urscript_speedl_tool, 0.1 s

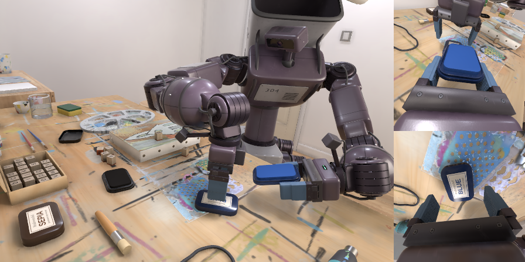R 72 317 495, -1 100 -1, 19 1 98, 94. L 215 300 487, -96 23 17, 17 -2 99, 70. Camera 382, 2 37 93, 100 -6 0

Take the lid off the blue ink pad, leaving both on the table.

speedl(in_tool([-0.040, 0.009, -0.166, -0.01, -0.13, 0.00]), a=5) # right
rq_move(0) # right
speedl(in_tool([0.000, 0.000, 0.000, 0.00, 0.00, 0.00]), a=5) # left
rq_move(92) # left
